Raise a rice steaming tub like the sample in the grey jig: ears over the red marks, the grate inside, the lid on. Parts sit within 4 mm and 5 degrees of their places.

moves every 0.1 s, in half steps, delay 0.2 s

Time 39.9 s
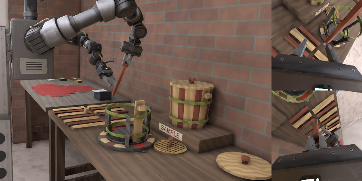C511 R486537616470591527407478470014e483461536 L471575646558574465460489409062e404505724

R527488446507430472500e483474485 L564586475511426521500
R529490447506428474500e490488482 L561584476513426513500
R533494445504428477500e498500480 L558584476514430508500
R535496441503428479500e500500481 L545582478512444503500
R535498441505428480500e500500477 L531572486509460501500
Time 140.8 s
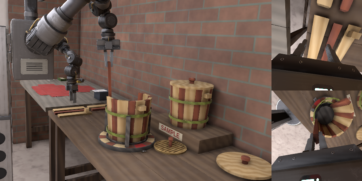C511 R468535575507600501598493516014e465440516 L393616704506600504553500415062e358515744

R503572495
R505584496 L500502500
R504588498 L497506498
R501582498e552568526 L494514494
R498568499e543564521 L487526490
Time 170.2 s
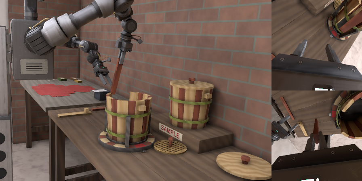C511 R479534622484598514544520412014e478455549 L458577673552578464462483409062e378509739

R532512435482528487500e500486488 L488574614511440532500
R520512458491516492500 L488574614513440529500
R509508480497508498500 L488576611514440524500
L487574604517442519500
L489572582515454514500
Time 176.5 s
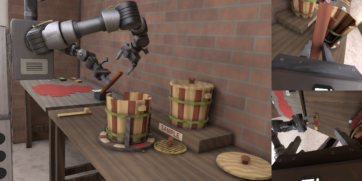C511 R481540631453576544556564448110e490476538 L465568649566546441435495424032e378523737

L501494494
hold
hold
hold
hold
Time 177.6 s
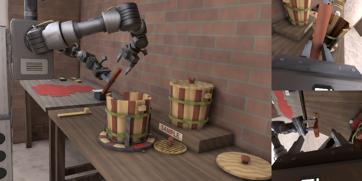C511 R479543633453577544556564448081e490478540 L466565645567541438432499427032e379526736

R490514508500500500460
R496504502500500500461
hold
hold
hold
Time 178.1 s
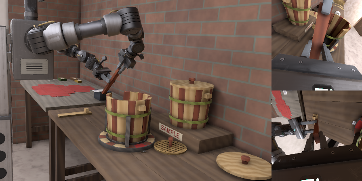C511 R475549636453577543556564447015e491481543 L466566645567541437432499427032e379526736

hold
hold
L500500500500500500530
L497498501
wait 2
L499500502
L495498504
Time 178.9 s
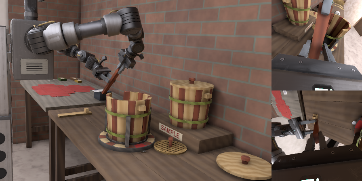C511 R475549636454577544556564447014e491481543 L466565645567541437432499427047e379526736

R500492493498500496500 L483494513501498503500e485482510
R498482485492498490500 L469494526500496507500
R491462469484496479500 L452508534499492521500
R486446452475496467500 L437528539499484537500
R484436433467494457500 L427548541500474551500
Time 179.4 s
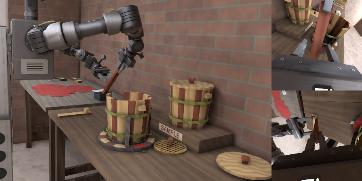C511 R475547635456579542558561446014e490478543 L463565648567542438433498426062e376523738

R486440413460492453500 L424566539501466561500
R492458395460490453500e426388503 L423574536503462565500
R502476387463490457500e434410494 L422576537506458564500
R510494389470492468500e455442482 L424576539510452562500
R513506403478492478500 L423576540512448558500
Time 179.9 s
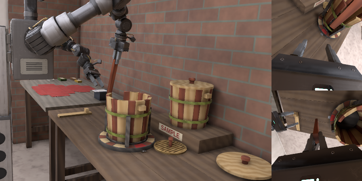C511 R472534616487598514576519438014e476451544 L444578659554570453460473413062e372515741

R514512429487494487500 L421574539517446554500e572472473
R511510458492498493500 L422572542519444551500e577478464
R505506480 L423572543522444545500
R501502494498500499500 L425572540524446542500
R499498502 L438570531521456531500
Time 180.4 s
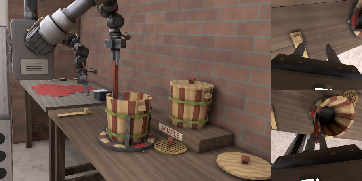C511 R475534595505600497581494442014e469443538 L424597669528594482517477404062e385508736

L456568520517468522500
L477552512509482512500
L491534504504494505500
L497518501
L498506499
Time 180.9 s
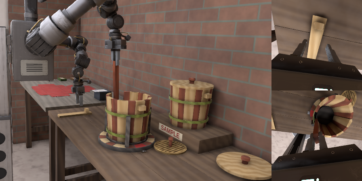C511 R475535594506600496581493442014e469443538 L411614676506600503552499415062e398515727

hold
hold
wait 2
R498506499
R498514496
R497532494
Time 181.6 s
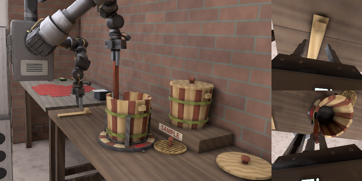C511 R475535594506600496581493442014e469443538 L410616677506600504552500415062e399517727

R498552492
R498572492
R500584496
R501588498e534550525 L497506498
R499582497e530548525 L493514496
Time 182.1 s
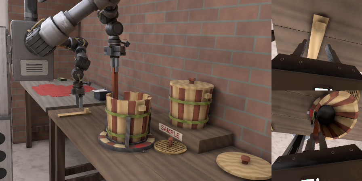C511 R474545593506600496581493442014e474449539 L410616677506600504552500415062e399517727

R497568498e524542521 L486526492
R497554498e520536517 L481536489
R497544501e516530516 L479542488500498500500
R497540501e515530514 L481540489
R497538498e512526512 L486536492
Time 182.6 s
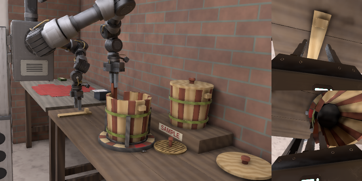C511 R474565592506600496581493442014e482461545 L408621675506600504552500415062e399522726

R497534498 L491530495
R498528499 L495520497
R500522500 L497510498
R498514499 L498504499
R498506499 L500502500
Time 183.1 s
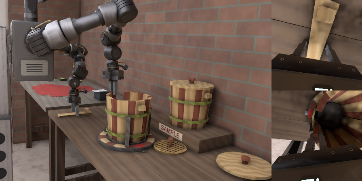C511 R473575592506600496581493442014e485468549 L405629673506600504553500415062e398531725

R500502500
hold
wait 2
R500500500500498500540 L500500500500500500460
R500498500500498500540 L500500500500500500460
R500498500500500500540 L500500500500500500460
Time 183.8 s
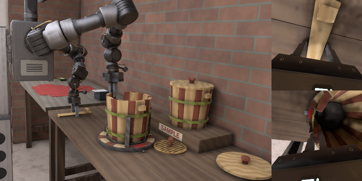C511 R473577592506600496581493442014e485470549 L405630673506600504553500415062e397531725

R500498500500500500540 L500498500500500500460
R500500500500500500540 L500498500500500500490
R500496500500500500540 L500498500500500500490
R500482500502500501540 L500498500500500500490
R500464504503502502540 L500494500
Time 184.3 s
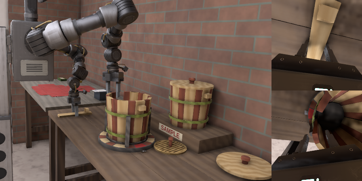C511 R473576592506600496581493442054e485469549 L405630673506600504553500415049e397531725

R503440518510504511536 L498482499
R506422536517504519500 L498466499500502500500
R511408556527506530500e494476436 L504444500498506499500
R514404571533508538500 L515424498496512495500
R518410587536508542500 L538416487491524488500
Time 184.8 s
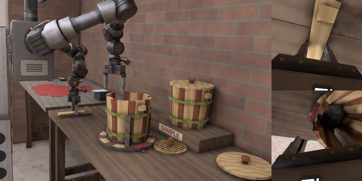C511 R474565596499600503580503440110e484464541 L404627673506600504553500415049e398528725

R522420597536508545500 L561416476486538480500
R524438600535508544500 L581420465483548474500
R526454597530508539500 L595422457481556465500e459468527
R520474572522506529500 L601424455484558460500e461480523
R512484547514504520500 L602422453486558457500e464490521
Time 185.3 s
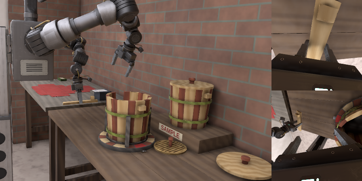C511 R479543619465587534566549443110e486468533 L416606669518598491528486405049e394514730

R503492523507502509500 L600422452490554454500e474502512
L600422452492552451500e481506509
L597422453493550449500
L599420454497548447500
L593426457498542448500
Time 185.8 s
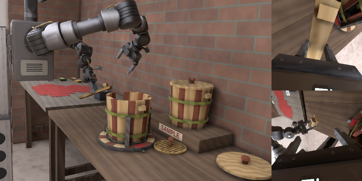C511 R482539630453577544556564448110e489475537 L442586656542584465470477407049e387511734

L583434461499536451500
L560452473499524462500
L538470483500514477500
L517486491500506488500
hold
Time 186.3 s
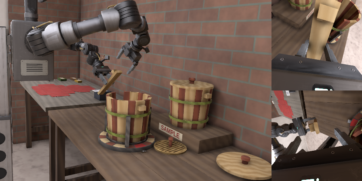C511 R482539630453577544556564448110e489475537 L464568646558562447434497425049e388515734

hold
hold
R495506504500500500460
R490514508500500500460
R482526515502500501460
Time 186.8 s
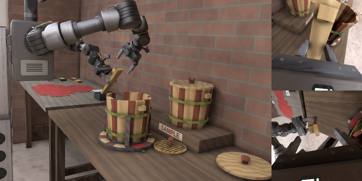C511 R482539630453577544556564448110e489475537 L466566645559559445432500427049e389516733

R478534522502500501460
R476534521500500500460
R481526517500500500460
R489514510500500500460
R496506502500500500460
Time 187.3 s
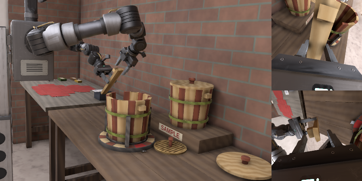C511 R477546634453576544556564448059e490480540 L466567645559559445432500427049e389516733

R500500500500500500463
hold
hold
hold
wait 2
L498498499500500500513
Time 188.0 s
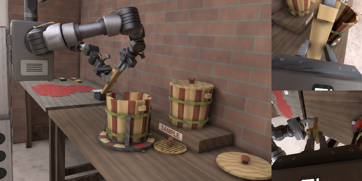C511 R476547635453576544556564448016e491481542 L466566645559559445432500427049e389516733

L497498501
hold
hold
L497498501
R499496497 L495496504
R499486495496502495500 L485486514
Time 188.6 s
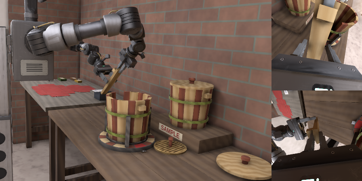C511 R476547635453576544556564448016e491481542 L466566645559559445432500427062e388516734

R496468491489504491500 L469476526
R491440483480504483500 L451468540e439468532
R488412477472506476500e450390522 L435466550
R485396466464510470500e430370528 L427468557
R488396453459514467500e413366532 L424472557500502500500
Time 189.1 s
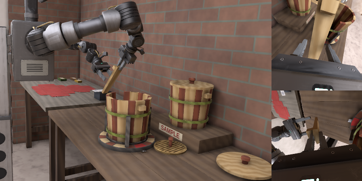C511 R476541633459582539559557442016e488473543 L460562650559559445432500427062e381512738

R497416431456516465500 L428478555
R509440410457518463500 L436480548
R520468396462520466500 L454486535
R528488394470518473500 L472490520
R527500416481512484500 L489496507
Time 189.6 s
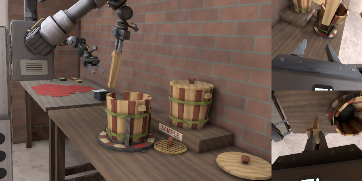C511 R475519619489599510561514422016e467442548 L442555665559559445432500427062e355507745

R522502448491508492500
R513502475
hold
hold
hold
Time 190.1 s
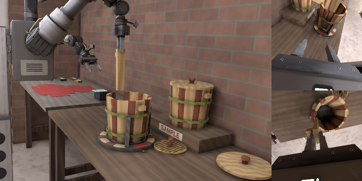C511 R480517601504600495553494415016e462437543 L438554668559559445431500427062e349507746

hold
hold
hold
L501498498
hold
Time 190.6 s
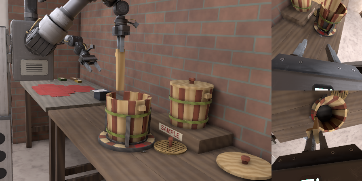C511 R480517601504600495553494415016e462437543 L438554668559559445431500427062e349507746

L500500500
hold
L500500500
R500502500
R500504500
R500512500
R500520500
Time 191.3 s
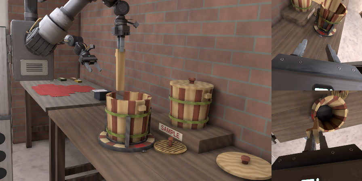C511 R480517601504600495553494415016e462437543 L438554668559559445432500427062e349507746

R500528500
R501532498e511512502
R501538498
R499546497
R501556498
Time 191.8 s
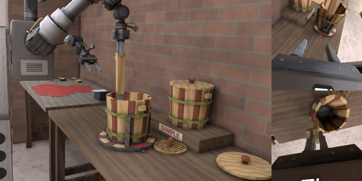C511 R480523601504600495553494415016e465439543 L438554668559559445432500427062e349507746

R502570497
R503580495
R503588495e536544514
R500588496e532546517
R500586496e531550518
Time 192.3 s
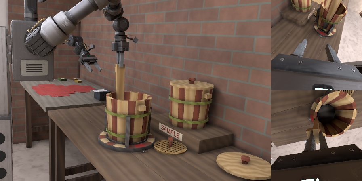C511 R480540600504600495553493415016e473448545 L438554668559559445432500427062e349507746

R500576496e528548516
R501564498e524540514
R501552498e518534513
R501544498
R498540499
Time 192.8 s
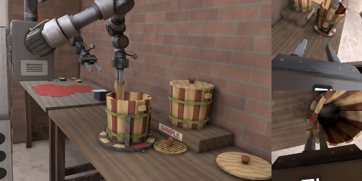C511 R481561599503600495553494415016e480460549 L438554668559559445432500427062e349507746

R497536501
R498532499
R500528500
R500522500
R500512500
